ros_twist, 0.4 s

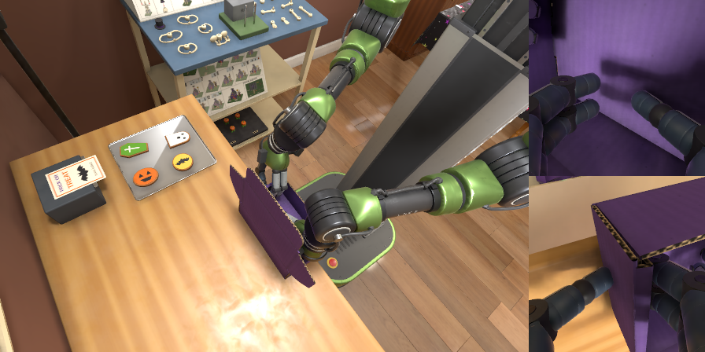R 416 -101 814, 27 33 -90, 0 94 34, 4, tips 0 -11 142, 12 10 144, -12 12 145. L 455 10 809, 10 -55 -83, -4 83 -56, 24, tips 0 20 145, 12 -21 147, -12 -21 147. Base. Camera 680 145 1486, -36 -37 -86, -82 56 11

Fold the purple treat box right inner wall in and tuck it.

right_twist: {linear: {x: 0.000, y: 0.009, z: -0.015}, angular: {x: -0.51, y: -0.02, z: 0.00}}
right_gripper: {position: 0.000}
right_thumb: {thumb_x: 0.000, thumb_y: 0.000, thumb_z: 0.000}
right_index: {index_x: 0.000, index_y: 0.000, index_z: 0.000}
right_middle: {middle_x: 0.000, middle_y: 0.000, middle_z: 0.000}
left_twist: {linear: {x: -0.001, y: 0.001, z: 0.000}, angular: {x: 0.00, y: 0.00, z: 0.00}}
left_gripper: {position: 0.059}
left_thumb: {thumb_x: 0.000, thumb_y: 0.000, thumb_z: 0.000}
left_index: {index_x: 0.000, index_y: 0.000, index_z: 0.000}
left_middle: {middle_x: 0.000, middle_y: 0.000, middle_z: 0.000}
cmd_vel: {linear: {x: 0.000, y: 0.000}, angular: {z: 0.000}}
